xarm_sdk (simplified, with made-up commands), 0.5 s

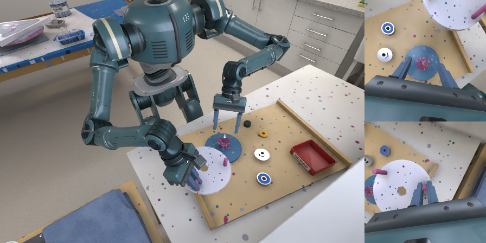R 561 -197 153, 34 25 -91, 58 -82 -1, 12. L 429 25 138, 30 -34 -89, -75 -66 0, 68. Base. Camera 809 -357 722, -62 33 -72, 52 85 -6
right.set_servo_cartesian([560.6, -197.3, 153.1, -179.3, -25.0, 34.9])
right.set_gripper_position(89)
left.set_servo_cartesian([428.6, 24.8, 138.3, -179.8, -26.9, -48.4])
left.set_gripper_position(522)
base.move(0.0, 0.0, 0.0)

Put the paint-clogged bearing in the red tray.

right.set_servo_cartesian([560.3, -197.3, 153.9, -179.1, -25.0, 34.8])
right.set_gripper_position(0)
left.set_servo_cartesian([426.9, 25.1, 117.7, -180.1, -26.9, -48.5])
base.move(-0.2, 0.0, 0.0)
